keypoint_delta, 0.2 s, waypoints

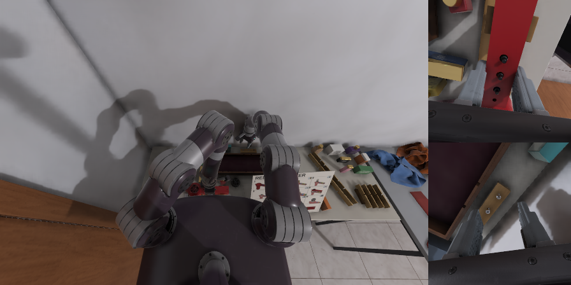R 212 841 555, 0 100 0, -72 0 70, 50. L -20 822 234, 2 100 0, 1 0 -100, 37. Base. Head 0 56. Camera 1716, 0 83 56, 100 0 0

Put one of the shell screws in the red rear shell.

R500500500 L499501500499499510499499490 B500500500
